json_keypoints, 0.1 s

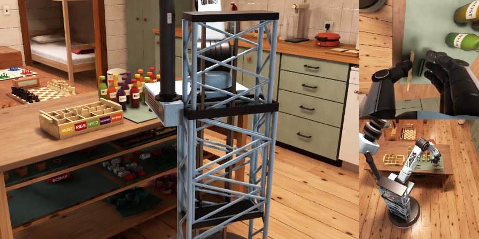R 715 -196 935, 17 10 -98, 83 52 19, 30, tips 0 -27 176, 30 25 178, 0 26 178, -30 25 178. Base. Camera -1354 562 1464, 90 -28 -33, -30 -96 0
{"arm": {"points": [695.0, -207.6, 1053.1, 694.2, -208.7, 930.6, 735.7, -182.5, 940.3], "thumb": [0.0, -27.5, 176.0], "index": [30.3, 25.1, 177.9], "middle": [0.0, 25.8, 178.1], "ring": [-30.3, 25.4, 178.0]}, "base": [0.0, 0.0, 0.000]}

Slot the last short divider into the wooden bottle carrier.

{"arm": {"points": [708.4, -258.3, 1052.8, 708.7, -259.9, 930.2, 752.9, -238.0, 940.4], "thumb": [0.0, -27.7, 175.9], "index": [30.3, 25.5, 177.9], "middle": [0.0, 26.0, 178.1], "ring": [-30.3, 25.0, 178.0]}, "base": [0.1, 0.0, 0.000]}
